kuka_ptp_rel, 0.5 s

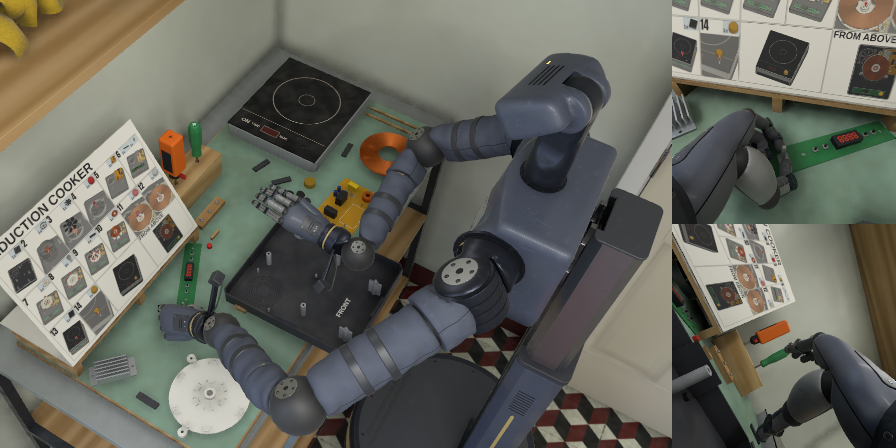R joints 50 7 -99 90 -41 -95 71, 551 35 940, 79 -36 -50, 61 36 71, 96, tips 15 -12 123, 21 106 124, 4 106 125, -13 107 122, -28 104 102. L joints 55 56 -90 83 16 -19 120, 622 302 836, 28 -54 -79, -88 -47 0, 2, tips 18 -33 107, 19 -57 108, 7 -44 69, -10 -40 61, -21 -40 55. Torso joints 758. Base. Camera 26 934 2253, 24 -57 -79, -87 -48 8

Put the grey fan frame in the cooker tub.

L: PTP_REL {A1 -3.04, A2 0.76, A3 4.05, A4 3.56, A5 -2.98, A6 -7.96, A7 3.74}
L: GRIP(0.0)
L: SET_middle({middle_x 0.0, middle_y -0.1, middle_z -4.9})
L: SET_ring({ring_x 0.1, ring_y -1.0, ring_z -3.0})
L: SET_little({little_x -0.6, little_y -1.3, little_z -3.5})
